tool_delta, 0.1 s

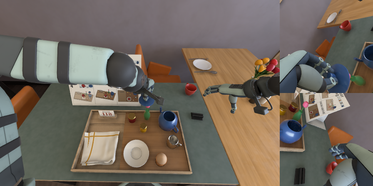R 328 407 299, -1 100 0, -66 -1 76, 81, tips 13 -19 98, 18 98 99, 3 98 100, -11 99 97. L 29 376 308, 0 100 0, -41 0 -91, 7, tips 13 -28 105, 18 -48 105, 2 -47 106, -10 -42 102. Base. Head 0 49. Camera 608, 0 75 66, 100 0 0

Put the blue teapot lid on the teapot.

R500500500t500500499i500500500m500499501r500499500 L525491520501501504493t499489497i499505498m502508496r500499500
